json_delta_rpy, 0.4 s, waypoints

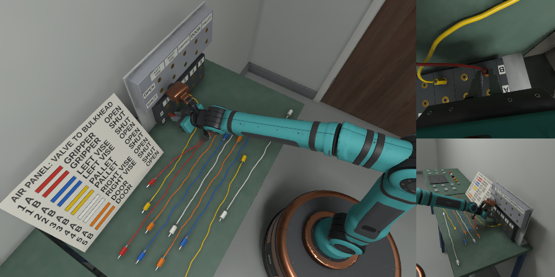R 874 139 56, 82 8 -56, -11 99 -1, 14. Camera 429 518 897, 29 -39 -87, -78 -62 2

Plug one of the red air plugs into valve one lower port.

{"arm": {"position": {"x": 11.0, "y": 1.3, "z": -0.1}, "rotation": {"roll": 0.0, "pitch": -0.2, "yaw": 0.1}, "grip": 0.00}}
